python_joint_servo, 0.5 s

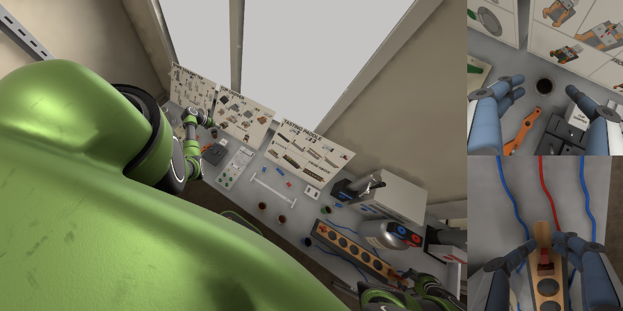R joints 65 26 49 40 -55 94, 372 -728 78, -1 -17 -99, -100 0 1, 24, tips 0 -21 146, 12 20 147, -12 20 146. L joints 45 15 71 47 -85 51, 537 523 135, 43 16 -89, 34 -94 0, 64, tips 0 41 146, 12 -40 147, -12 -39 147. Torso joints 785. Base. Camera 85 34 990, 37 26 -89, 57 -82 0
right.servo_j([1.131, 0.449, 0.858, 0.694, -0.958, 1.638])
right.gripper.move(0.024)
right.move_thumb(0.000, -0.021, 0.146)
right.move_index(0.012, 0.020, 0.147)
right.move_middle(-0.012, 0.020, 0.146)
left.servo_j([0.783, 0.266, 1.238, 0.822, -1.478, 0.889])
left.gripper.move(0.064)
left.move_thumb(0.000, 0.041, 0.146)
left.move_index(0.012, -0.040, 0.147)
left.move_middle(-0.012, -0.039, 0.147)
torso.move(0.785)
base.move(0.000, 0.000, 0.000)

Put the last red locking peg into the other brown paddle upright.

right.servo_j([1.163, 0.408, 0.925, 0.704, -1.028, 1.645])
right.move_index(0.012, 0.019, 0.146)
left.servo_j([0.783, 0.266, 1.237, 0.821, -1.477, 0.889])
left.move_middle(-0.012, -0.040, 0.147)
